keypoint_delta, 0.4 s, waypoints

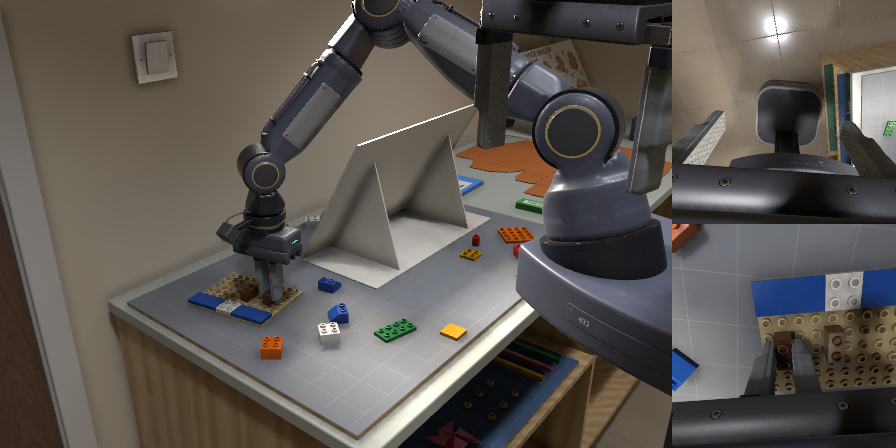R -127 536 962, 0 100 0, -87 0 50, 14. L 144 123 403, 0 100 0, -56 0 83, 110. Base. Camera 577, -1 39 92, 100 3 0

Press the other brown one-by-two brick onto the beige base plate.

R499505499487500506511500492 L500500500500500500500500500 B500500500
